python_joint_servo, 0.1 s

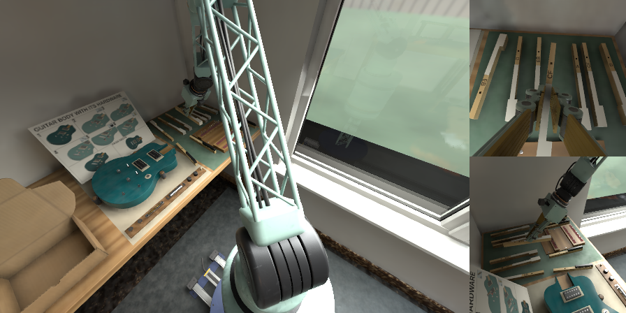R joints 36 43 106 -82 -16 59, 841 -469 964, 59 -8 -81, -13 -99 0, 11. Torso joints 146. Base. Camera 28 145 1577, 42 -56 -72, -80 -60 0
arm.servo_j([0.625, 0.752, 1.853, -1.439, -0.286, 1.026])
arm.gripper.move(0.011)
torso.move(0.146)
base.move(0.000, 0.000, 0.000)

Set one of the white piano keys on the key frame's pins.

arm.servo_j([0.637, 0.740, 1.887, -1.391, -0.299, 0.957])
arm.gripper.move(0.000)
